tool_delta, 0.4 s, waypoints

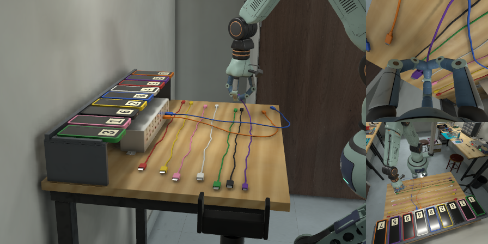R 198 417 1542, -1 100 5, -99 0 -13, 0, tips 0 -7 132, 8 4 133, -5 4 133. Base. Camera 474, 0 31 95, 100 -1 0

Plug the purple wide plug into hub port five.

R509534488498501466502t500511491i483491485m516489485 B500500500
